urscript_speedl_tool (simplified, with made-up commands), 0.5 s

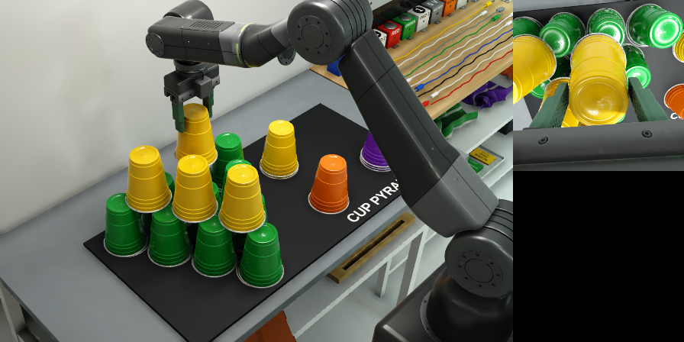R -112 871 1189, 0 100 0, 71 0 70, 66. Base. Camera 1143, 1 65 76, 100 -2 0

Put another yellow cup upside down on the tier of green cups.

speedl(in_tool([0.004, -0.050, 0.055, 0.00, 0.00, 0.00]), a=5)
rq_move(107)
set_base([0.000, 0.000, 0.000])
